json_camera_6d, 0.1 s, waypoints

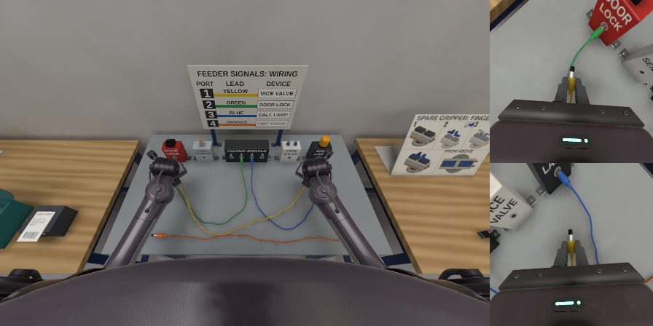R 273 71 727, 26 25 93, 79 50 -35, 13. L -303 70 728, -27 25 93, 74 -57 37, 13. Base. Head 0 55. Camera 724, 0 -57 -82
{"right": {"position": [0.273, 0.071, 0.727], "rotation": [0.558, -0.828, 0.063, 0.788, 0.504, -0.353], "gripper": 0.013}, "left": {"position": [-0.303, 0.070, 0.728], "rotation": [-0.618, -0.785, 0.033, 0.737, -0.565, 0.370], "gripper": 0.013}, "base": [0.000, 0.000, 0.000], "head": [0.000, 0.961]}

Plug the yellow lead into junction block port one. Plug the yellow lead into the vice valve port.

{"right": {"position": [0.262, 0.057, 0.737], "rotation": [0.459, -0.883, 0.094, 0.862, 0.418, -0.287], "gripper": 0.000}, "left": {"position": [-0.250, 0.056, 0.739], "rotation": [-0.513, -0.855, 0.077, 0.831, -0.471, 0.296], "gripper": 0.000}, "base": [0.000, 0.000, 0.000], "head": [-0.003, 0.961]}
